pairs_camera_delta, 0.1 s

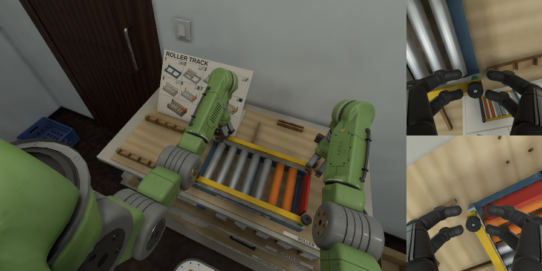R 419 113 727, 6 67 74, -75 52 -41, 37, tips 19 -26 131, 18 27 131, -18 26 131, -18 -26 130. L 50 -5 828, -5 66 75, -77 -51 39, 37, tips 19 26 131, 18 -27 131, -18 -26 130, -18 26 130. Base. Head 24 52. Camera 1635, 0 -61 -79

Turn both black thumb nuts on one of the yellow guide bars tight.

R: position x=+6 y=-7 z=+5 rotation rx=+0.2 ry=-18.8 rz=-24.0 thumb thumb_x=+0 thumb_y=+0 thumb_z=+0 index index_x=+0 index_y=+0 index_z=+0 middle middle_x=+0 middle_y=+0 middle_z=+0 ring ring_x=+0 ring_y=+0 ring_z=+0 | L: position x=+8 y=+3 z=-2 rotation rx=-0.4 ry=-18.1 rz=-23.2 grip=-1 thumb thumb_x=+0 thumb_y=+0 thumb_z=+0 index index_x=+0 index_y=+0 index_z=+0 middle middle_x=+0 middle_y=+0 middle_z=+0 ring ring_x=+0 ring_y=-1 ring_z=-1 | base forward=+0 left=+0 turn_left=+0.0
